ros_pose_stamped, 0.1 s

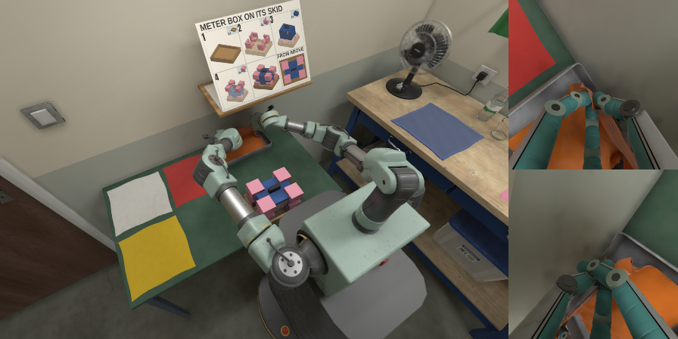R 778 -91 119, 76 -1 -65, -65 0 -76, 17, tips 0 12 140, 0 -15 142, 22 6 134. L 776 105 92, 74 0 -68, 68 0 74, 1, tips 0 7 148, 7 -6 148, -7 -6 148. Base. Camera -51 368 993, 51 -29 -81, -50 -87 0
right_pose: {position: {x: 0.7778, y: -0.0906, z: 0.1187}, orientation: {x: -0.639, y: 0.644, z: -0.300, w: 0.295}}
right_gripper: {position: 0.0168}
right_thumb: {thumb_x: 0.0000, thumb_y: 0.0118, thumb_z: 0.1396}
right_index: {index_x: 0.0005, index_y: -0.0150, index_z: 0.1416}
right_middle: {middle_x: 0.0216, middle_y: 0.0058, middle_z: 0.1342}
left_pose: {position: {x: 0.7763, y: 0.1048, z: 0.0916}, orientation: {x: 0.648, y: 0.647, z: 0.284, w: 0.285}}
left_gripper: {position: 0.0007}
left_thumb: {thumb_x: 0.0000, thumb_y: 0.0068, thumb_z: 0.1477}
left_index: {index_x: 0.0070, index_y: -0.0062, index_z: 0.1481}
left_middle: {middle_x: -0.0066, middle_y: -0.0060, middle_z: 0.1478}
base: {forward: 0.0000, left: 0.0000, turn_left: 0.000}

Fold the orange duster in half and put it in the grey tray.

right_pose: {position: {x: 0.7712, y: -0.0909, z: 0.1169}, orientation: {x: -0.644, y: 0.644, z: -0.293, w: 0.291}}
right_gripper: {position: 0.0421}
right_thumb: {thumb_x: 0.0000, thumb_y: 0.0228, thumb_z: 0.1297}
right_index: {index_x: -0.0301, index_y: -0.0171, index_z: 0.1176}
right_middle: {middle_x: 0.0249, middle_y: -0.0139, middle_z: 0.1221}
left_pose: {position: {x: 0.7701, y: 0.1062, z: 0.0910}, orientation: {x: 0.649, y: 0.649, z: 0.281, w: 0.281}}
left_gripper: {position: 0.0000}
left_thumb: {thumb_x: 0.0000, thumb_y: -0.0041, thumb_z: 0.1423}
left_index: {index_x: -0.0053, index_y: 0.0027, index_z: 0.1401}
left_middle: {middle_x: 0.0057, middle_y: 0.0033, middle_z: 0.1400}
base: {forward: 0.0000, left: 0.0001, turn_left: 0.000}
